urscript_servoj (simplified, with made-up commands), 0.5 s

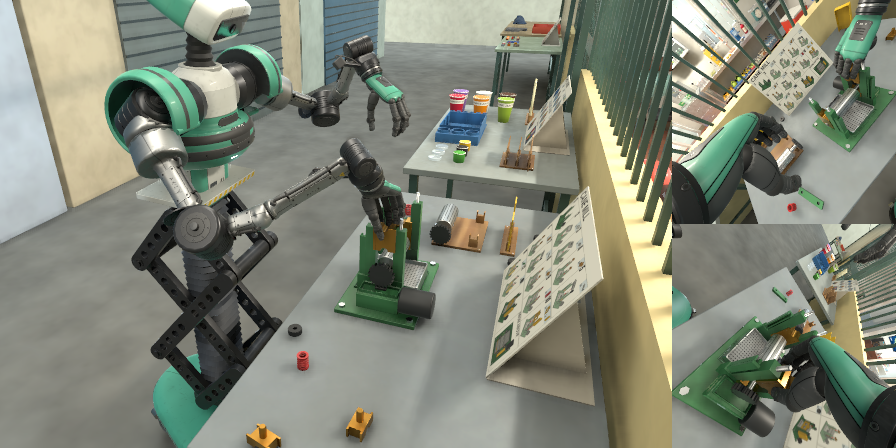R joints 46 27 -33 96 68 -87 -58, 511 -78 190, 26 -3 -97, -7 100 -5, 23, tips 15 27 125, 21 66 125, 4 65 126, -13 63 122, -27 61 109. L joints 40 54 -11 129 66 -98 25, 423 221 335, 0 -1 -100, -94 34 0, 62, tips 15 -8 124, 21 -86 126, 4 -85 126, -12 -86 122, -28 -90 109. Torso joints 316. Base. Camera 777 -1057 706, -32 84 -44, 93 36 -1
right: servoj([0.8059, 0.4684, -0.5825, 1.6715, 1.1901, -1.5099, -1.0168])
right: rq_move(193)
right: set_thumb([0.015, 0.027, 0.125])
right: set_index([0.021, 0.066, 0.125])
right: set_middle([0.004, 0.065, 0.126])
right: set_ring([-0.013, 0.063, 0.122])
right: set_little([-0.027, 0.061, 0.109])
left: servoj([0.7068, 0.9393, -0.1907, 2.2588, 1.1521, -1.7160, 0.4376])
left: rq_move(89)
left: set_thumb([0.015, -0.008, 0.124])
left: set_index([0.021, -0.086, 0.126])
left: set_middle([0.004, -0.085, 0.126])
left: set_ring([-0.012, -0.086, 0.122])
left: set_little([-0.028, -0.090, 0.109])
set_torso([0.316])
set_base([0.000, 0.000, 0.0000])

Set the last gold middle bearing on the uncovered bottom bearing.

right: servoj([0.6615, 0.5495, -0.5807, 1.8569, 1.0532, -1.3194, -1.0663])
right: rq_move(233)
right: set_thumb([0.015, 0.052, 0.117])
right: set_index([0.021, 0.053, 0.121])
right: set_middle([0.005, 0.056, 0.122])
right: set_ring([-0.012, 0.059, 0.120])
left: servoj([0.7065, 0.9398, -0.1901, 2.2610, 1.1522, -1.7168, 0.4389])
left: rq_move(90)
left: set_thumb([0.015, -0.009, 0.124])
left: set_index([0.022, -0.086, 0.126])
left: set_middle([0.004, -0.086, 0.126])
set_base([0.000, 0.000, -0.0001])
